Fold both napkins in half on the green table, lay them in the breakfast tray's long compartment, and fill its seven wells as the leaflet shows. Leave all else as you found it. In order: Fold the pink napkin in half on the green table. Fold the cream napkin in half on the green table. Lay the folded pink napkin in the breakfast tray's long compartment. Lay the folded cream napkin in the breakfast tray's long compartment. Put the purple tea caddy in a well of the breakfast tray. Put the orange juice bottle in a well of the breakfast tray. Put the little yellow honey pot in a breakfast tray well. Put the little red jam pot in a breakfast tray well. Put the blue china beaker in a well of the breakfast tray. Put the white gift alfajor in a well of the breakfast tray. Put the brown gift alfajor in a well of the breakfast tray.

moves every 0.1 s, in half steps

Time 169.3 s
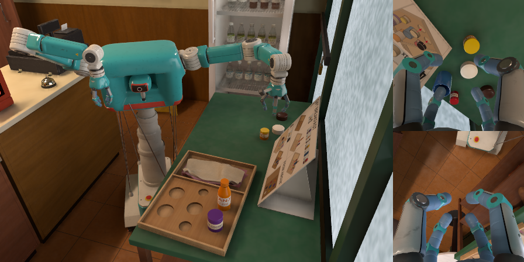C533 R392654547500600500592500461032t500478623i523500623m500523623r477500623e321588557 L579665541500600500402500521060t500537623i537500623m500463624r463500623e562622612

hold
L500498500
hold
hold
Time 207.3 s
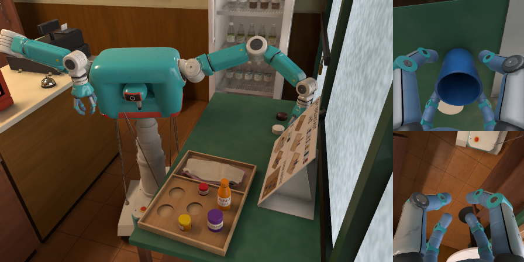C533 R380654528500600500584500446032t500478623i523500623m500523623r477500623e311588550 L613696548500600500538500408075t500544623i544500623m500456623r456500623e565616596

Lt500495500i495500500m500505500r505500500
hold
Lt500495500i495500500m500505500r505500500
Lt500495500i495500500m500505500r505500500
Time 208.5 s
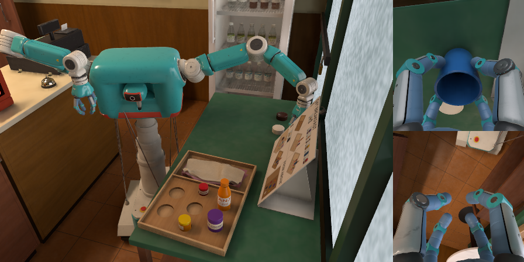C533 R380654528500600500584500446032t500478623i523500623m500523623r477500623e311588550 L613696548500600500538500408049t500531623i532500623m500468623r467500623e565616596

Lt500484494i476500491m500525490r526500491
Lr524500491
hold
hold
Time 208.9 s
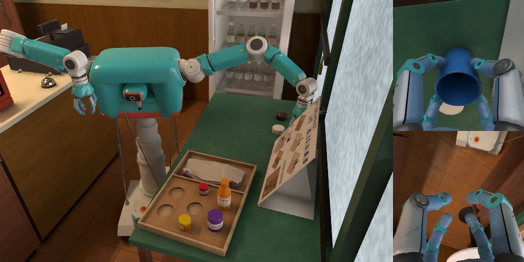C533 R380654528500600500584500446032t500478623i523500623m500523623r477500623e311588550 L613697548500600500538500408048t500530623i532500623m500469623r468500623e565616596

L499486501
L499474501
L491456508
L479444516
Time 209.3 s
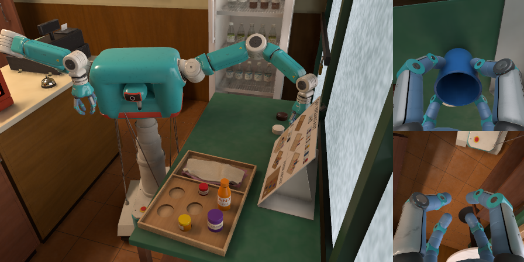C533 R380654528500600500584500446032t500478623i523500623m500523623r477500623e311588550 L611690549500600500538500407048t500530623i532500623m500469623r468500623e564614598

L456448535e480458556
L432462550
L415470550
L409470534
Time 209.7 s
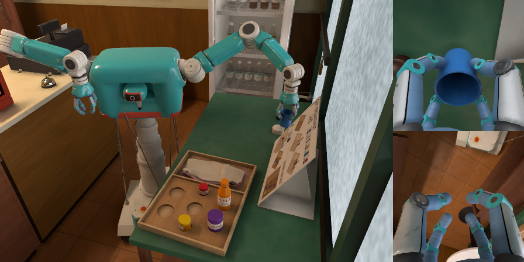C533 R380654528500600500584500446032t500478623i523500623m500523623r477500623e312588550 L596683558500600500538499408048t500530623i532500623m500469623r468500623e558604612

L405470505
L407472484
L419476473
L436480471e499500501
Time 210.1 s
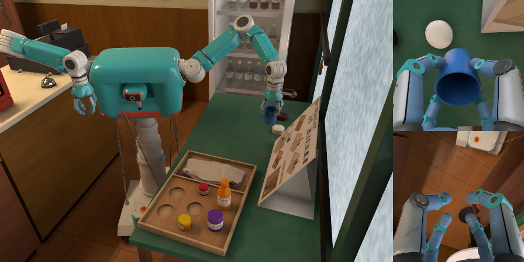C533 R380654528500600500584500446032t500478623i523500623m500523623r477500623e312588550 L578678554500600500538500408048t500530623i532500623m500469623r468500623e553597617

L456486478
L472490487500500500500
hold
hold
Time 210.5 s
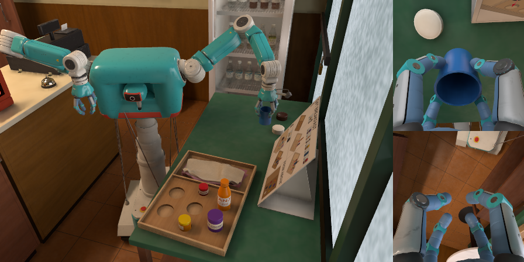C533 R380654528500600500584500446032t500478623i523500623m500523623r477500623e311589550 L573676552500600500538500408048t500530623i532500623m500469623r468500623e553598617

hold
L500496500
B501500499
B505500491
